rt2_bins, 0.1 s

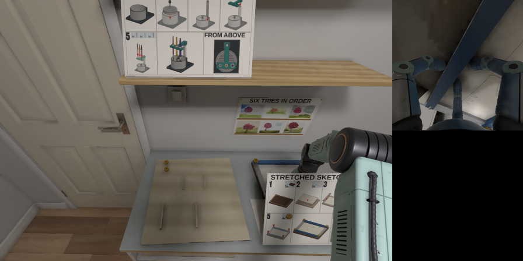R 498 -263 27, -10 0 -100, 100 0 -10, 48, tips 0 -32 132, 28 16 133, -28 16 133. Base. Camera 56 211 771, 78 1 -63, 1 -100 0

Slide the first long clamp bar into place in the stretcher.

0 129 128 128 128 128 128 170 128 128 128 128 128 128 128 128 128 128 128 128
